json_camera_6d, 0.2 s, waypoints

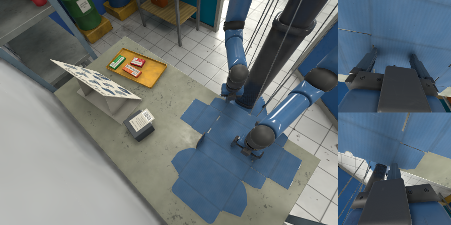R 313 -66 861, 13 42 90, -98 -8 18, 0. L 351 180 763, 11 44 89, -77 -53 36, 94. Base. Camera 820, -13 -42 -90
{"right": {"position": [0.313, -0.066, 0.861], "rotation": [-0.148, 0.905, -0.399, -0.981, -0.082, 0.178], "gripper": 0.000}, "left": {"position": [0.351, 0.180, 0.763], "rotation": [-0.625, 0.730, -0.278, -0.772, -0.526, 0.356], "gripper": 0.094}, "base": [0.000, 0.000, 0.000]}

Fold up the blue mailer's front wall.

{"right": {"position": [0.338, -0.060, 0.854], "rotation": [0.128, 0.894, -0.430, -0.982, 0.175, 0.072], "gripper": 0.000}, "left": {"position": [0.360, 0.180, 0.777], "rotation": [-0.623, 0.738, -0.258, -0.772, -0.528, 0.353], "gripper": 0.094}, "base": [0.000, 0.000, 0.000]}
